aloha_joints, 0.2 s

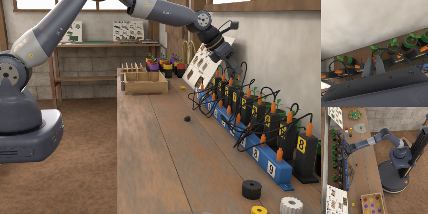R joints -9 52 51 -10 35 15, 793 94 180, 67 0 -74, 0 -100 0, 11. Torso joints 484. Base. Camera 391 -924 373, 12 95 -30, 99 -12 0
[-0.157, 0.913, 0.897, -0.176, 0.608, 0.260, 0.10, 0.484, 0.000, 0.000, 0.000]

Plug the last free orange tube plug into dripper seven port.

[-0.160, 0.932, 0.966, -0.242, 0.484, 0.324, 0.00, 0.484, 0.000, 0.000, 0.000]
